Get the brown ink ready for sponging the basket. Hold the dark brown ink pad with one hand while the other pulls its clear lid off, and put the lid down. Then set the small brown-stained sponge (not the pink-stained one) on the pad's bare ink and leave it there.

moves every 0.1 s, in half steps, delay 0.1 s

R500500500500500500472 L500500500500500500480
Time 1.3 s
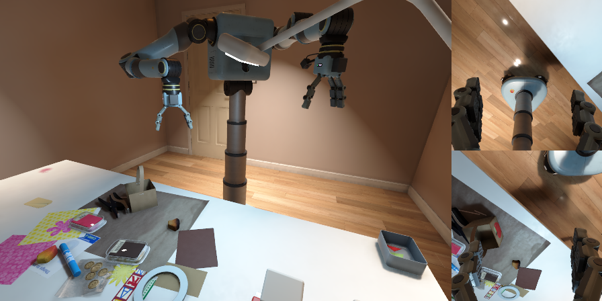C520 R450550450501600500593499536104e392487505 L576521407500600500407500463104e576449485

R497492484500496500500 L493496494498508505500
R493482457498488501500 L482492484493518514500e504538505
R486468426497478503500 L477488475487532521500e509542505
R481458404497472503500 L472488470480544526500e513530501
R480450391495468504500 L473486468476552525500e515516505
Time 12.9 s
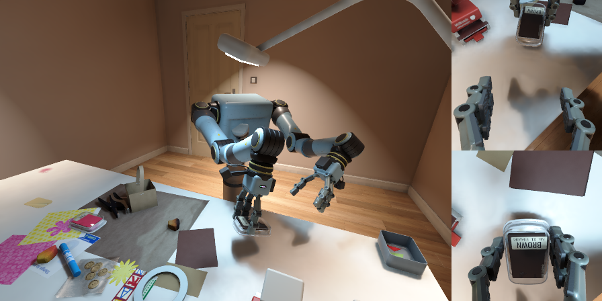C520 R519594363477596481469511594059e502569441 L562587381433564462459511590084e588571479

R600490536494486507500 L495500498
R575492529496490506500 L495498498
R542494517497494503500 L497498499
R516498508
hold
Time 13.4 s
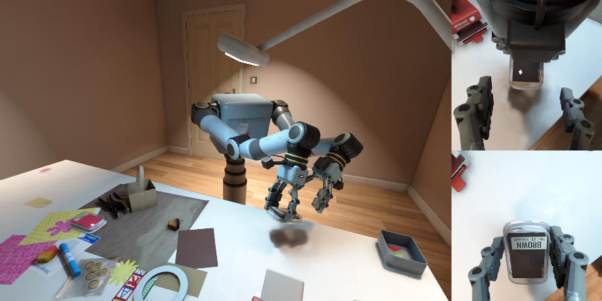C520 R541591371473593474457513590059e517567449 L560587380433564462459511590084e587570479

R498500501
hold
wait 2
L499498503
hold
hold
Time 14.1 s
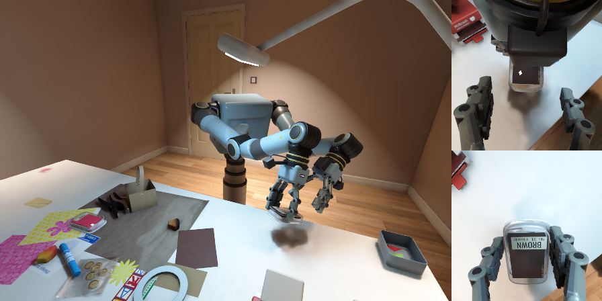C520 R541591371474593474457513589059e517567449 L560587380433564462458511590084e587571479

hold
L483518490500500500490
L465536480
L460538478
L471526484500500500500
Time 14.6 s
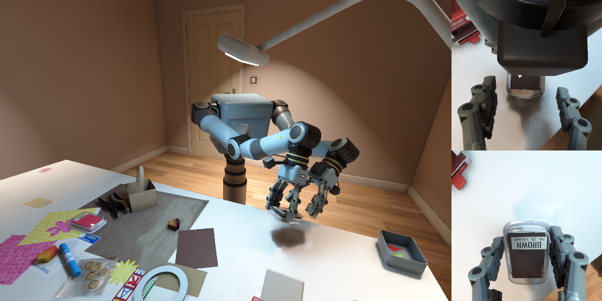C520 R541591371474593474457513589059e517567449 L557590379433564462459511590076e586569478

R501496502 L486512493
L495504498
hold
hold
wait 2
L500500500500500500477
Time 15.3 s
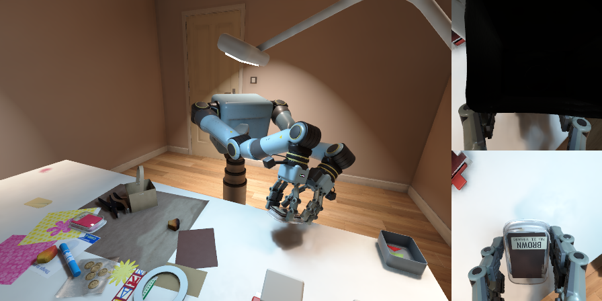C520 R541591371474593474457513589059e517567449 L553594376433564462459511590074e585566477

hold
hold
L499498503
L499498503
hold
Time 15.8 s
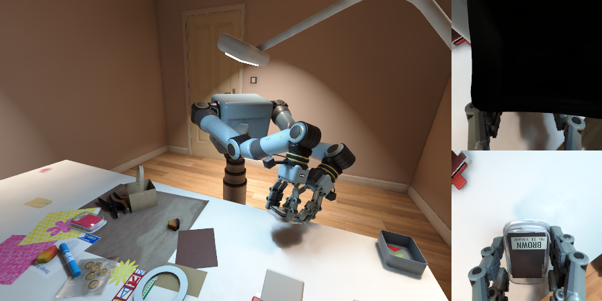C520 R541591371474593474457513589059e517567449 L553594376433564462459511590059e585565477

hold
hold
R500498500500500500511
hold
hold
hold
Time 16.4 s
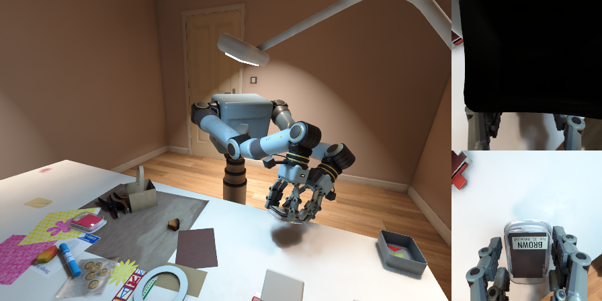C520 R541591371474593474457513589070e517567449 L553594376433564462459511590059e585565477

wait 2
R498506501
R496516500503502503500
R496518500505502502500
R498508501
hold
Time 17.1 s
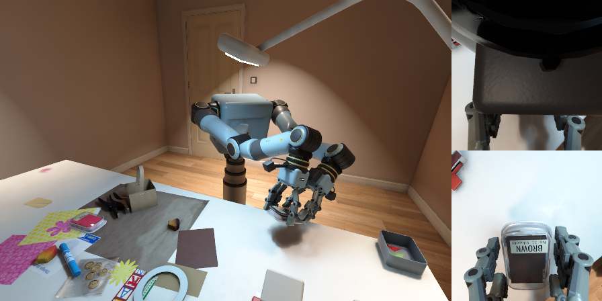C520 R541594371472593476458510590071e516566448 L553594376433564462459511590059e585565477

hold
hold
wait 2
R502498499
hold
hold
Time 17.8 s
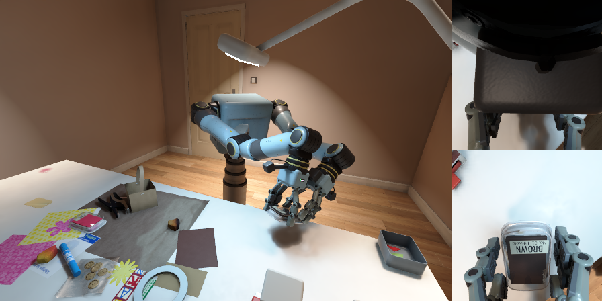C520 R541594371473593476458510590071e516566448 L553594376433564462459511590059e585565477

R499500503
R499500503500500500491
hold
hold
hold
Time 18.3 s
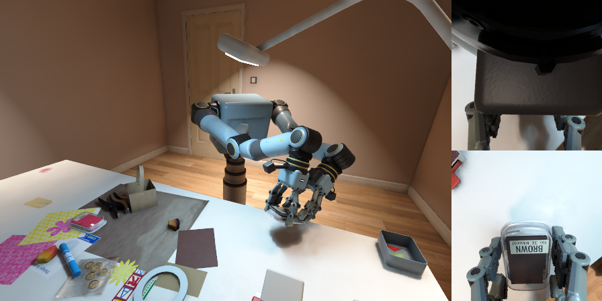C520 R541594371473593477458510590063e516566448 L553594376433564462459511590059e585565477

hold
R500498500500500500497
hold
hold
R498498501500500500490
R498498501500500500490
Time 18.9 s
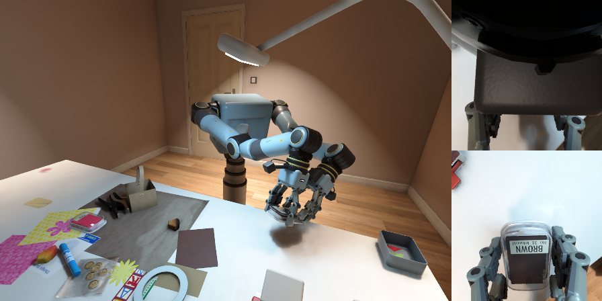C520 R541594371473593477458510590063e516566448 L553594376433564462459511590059e585565477

R498498501500500500490
hold
R501498502 L501498502
L503492503
L504484505
L502480504497502508500
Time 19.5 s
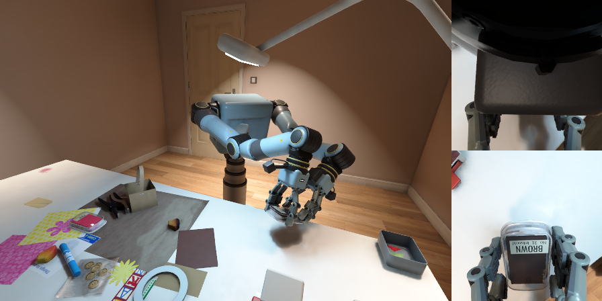C520 R541594371473593477458510590063e516566448 L553594376433564462459510590059e585566477

L500480504492502516500
L499486503487504527500
L501494502486504530500
L501494502490504522500
hold
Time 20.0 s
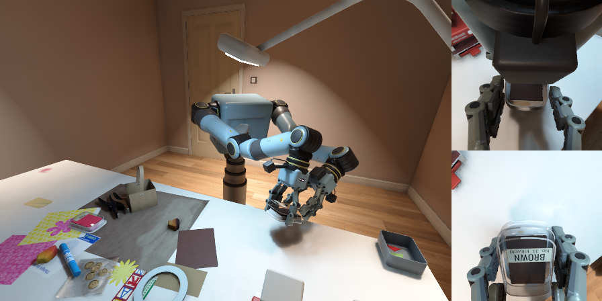C520 R541594371473593477458510590063e516566448 L554591377424550459459511591059e587570479

L499494503499500503500
hold
hold
L506500504
L514502507
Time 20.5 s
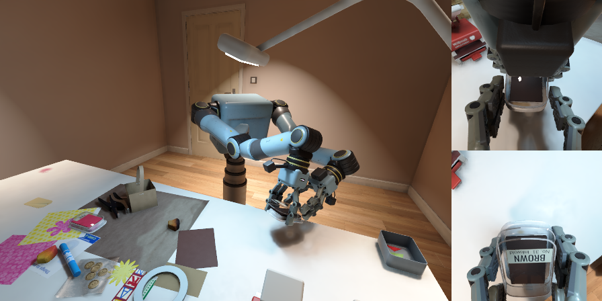C520 R541594371473593476458510590063e516566448 L554591377422547459459511590059e588572479

L526506511
L534510514
L546514515
L556520520
L563524521
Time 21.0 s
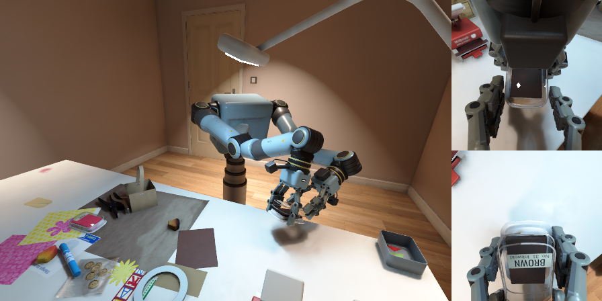C520 R543595372472593476458510590063e517566449 L557591379421545459459510590059e590575481

L566526522
L537512515
hold
L501500502500500500490
hold
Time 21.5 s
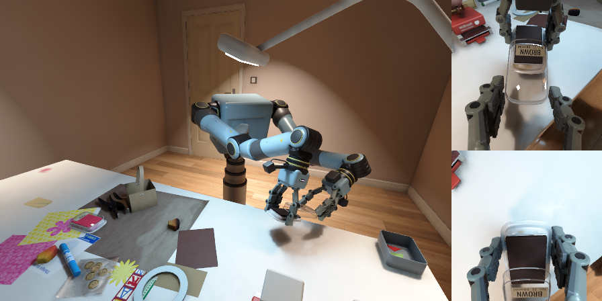C520 R541594371473593477458510590063e516566448 L568595382421546459459511590059e595579483

hold
hold
hold
R469492489500502500500 L519498503507494495500
R436488477501504497500 L534500503512486488500
R398494465504510494500 L525502492524472479500
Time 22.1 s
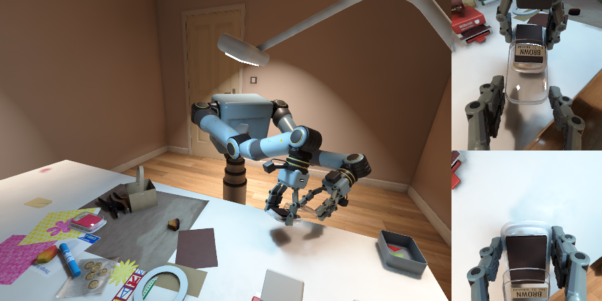C520 R541594371473593477457510590063e516566448 L568596382422546459458510590059e595580483

R380504462507514491500 L505506476532460473500
R371510461506518489500 L492508471537452469500
R370510464506520489500 L492516475536450467500
R370510470506520489500 L495540483528460473500
R368508475506518489500 L495560489520472481500
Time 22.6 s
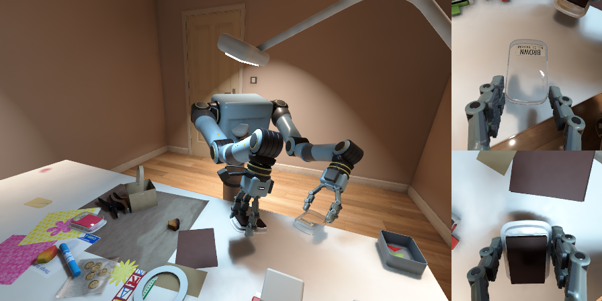C520 R511595361477596484470508595063e497569439 L572598378451574453431500572059e587576481

R368508480505518487500 L498558496511486489500
R367504484505518487500 L498536501
R365502494505518487500 L501516502500498500500
R366504500506518489500
R365506505506518489500
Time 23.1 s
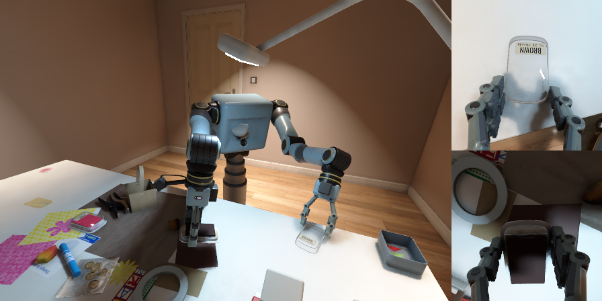C520 R477597356487599493487506599063e474567434 L571609376464581455422500563059e583576480

R367508508503520488500
R368516512503520488500
R374528514504518490500
R395544514503514492500
R421556514500510496500 L498502501
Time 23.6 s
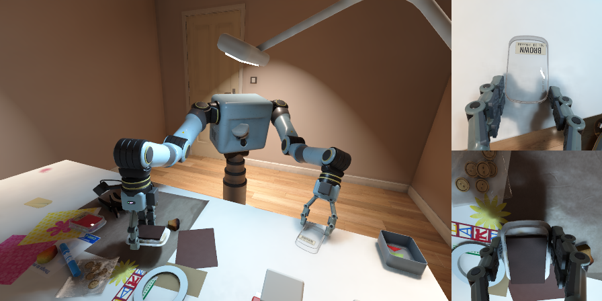C520 R446600357496600498502502600063e452565435 L571609376464582455422500562059e583576480

R457554507
R484538503500502500500
R500518500
L501502502
hold
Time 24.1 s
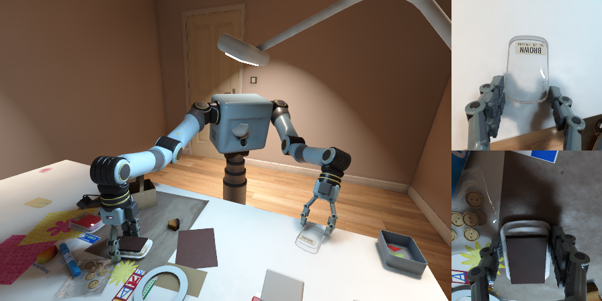C520 R432612359499600500509500600063e445567437 L571609376464582455422500562059e583576480

hold
hold
R500500500500500500510 L498502501500500500517
R500500500500500500508
hold
hold
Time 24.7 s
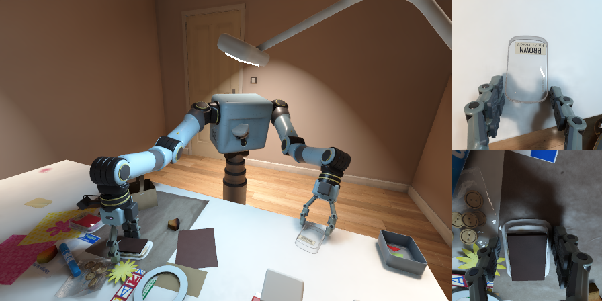C520 R432612359500600500509500600071e445567437 L571609377464582455422501562066e583576481

hold
hold
hold
hold
R504484500 L508484508
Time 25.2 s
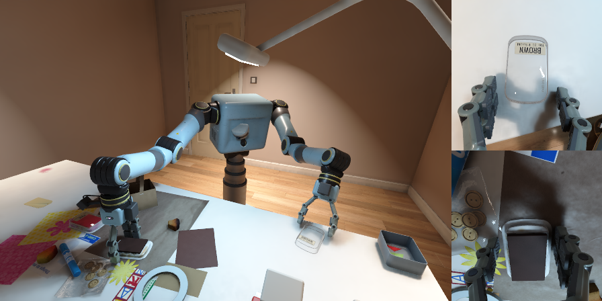C520 R432612359499600500509500600071e445567437 L571609376464582455422500562076e583576480

R510460502499504498500 L517458519
R537448506495516493500 L534438540
R575462512489532485500 L555434564
R605484523486544478500 L560446570
R614496539485548474500 L552458561
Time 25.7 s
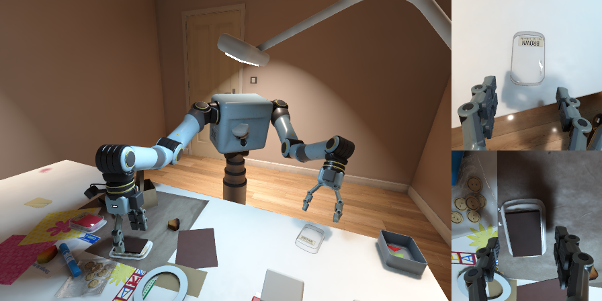C520 R440604360504600496520503598071e445570438 L578599384465582454422501562076e584581483

R597494561485548474500 L532474539
R574488582491544473500 L515488520
R547480585497534477500 L502496506
R522476569502524480500
R508480544505516485500
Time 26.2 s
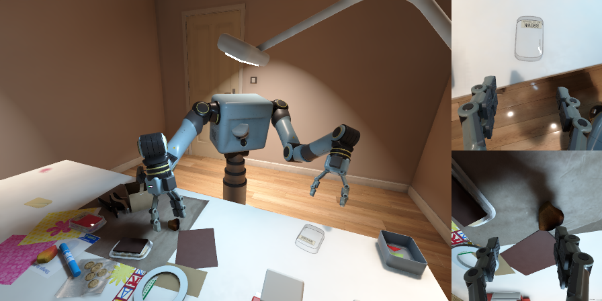C520 R461601375519596480556506582071e434589452 L585593393464582455422500562076e588586486

R500490522
hold
hold
R501498502
hold
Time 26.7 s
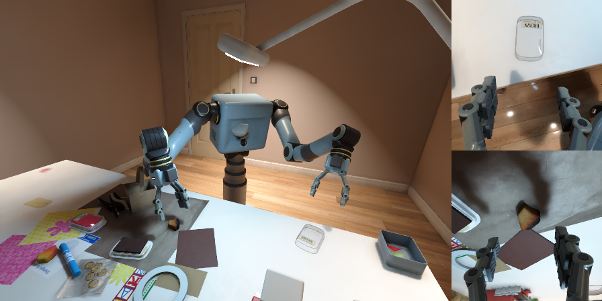C520 R462599381523595480562501578071e428588455 L585593392464582455422500562076e588586485

R501502502500500500482
R503520503
R504540505
R504550505
R501542502
